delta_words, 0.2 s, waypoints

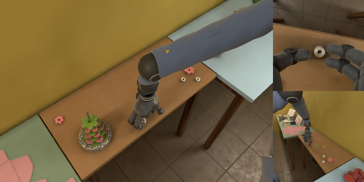R 34 877 466, -3 100 -3, -68 -4 -73, 29, tips 0 -27 159, 15 25 160, -15 25 160. Base. Camera 893, 0 82 58, 100 0 0

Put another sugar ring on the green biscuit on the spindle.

R down 3 close 2t500502500i500498500m500497500 B500500500
